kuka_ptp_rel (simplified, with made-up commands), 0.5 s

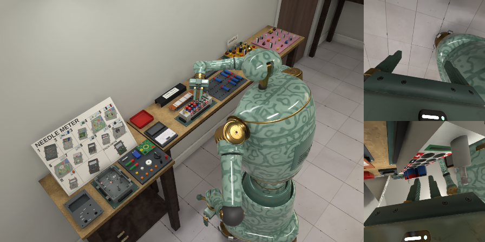R joints 90 21 -83 68 -67 94 -118, 516 11 889, -52 74 -42, -81 -58 -1, 22. L joints -39 41 -13 112 30 -58 48, 109 341 497, 0 0 -100, 1 -100 0, 110. Torso joints 200. Base. Camera -347 895 1983, 53 -46 -71, -71 -70 -7

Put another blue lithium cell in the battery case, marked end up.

R: PTP_REL {A1 7.64, A2 5.26, A3 -1.66, A4 7.88, A5 -2.36, A6 2.02, A7 0.90}
L: PTP_REL {A1 -0.01, A2 -0.04, A3 0.00, A4 0.03, A5 -0.04, A6 -0.06, A7 0.03}
